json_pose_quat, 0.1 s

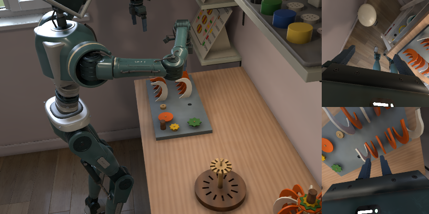R 518 -158 1030, 0 0 -100, 65 76 0, 27. L 507 260 1105, 0 0 -100, 0 -100 0, 110. Base. Camera -308 -1430 1902, 38 71 -59, 85 -52 -7
{"right": {"position": [0.518, -0.158, 1.030], "rotation": [0.002, -0.349, -0.937, 0.001], "gripper": 0.027}, "left": {"position": [0.507, 0.260, 1.105], "rotation": [0.001, -1.000, 0.000, -0.001], "gripper": 0.110}, "base": [0.000, 0.000, 0.000]}

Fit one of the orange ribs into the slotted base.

{"right": {"position": [0.538, -0.112, 1.022], "rotation": [0.000, -0.239, -0.971, 0.000]}}
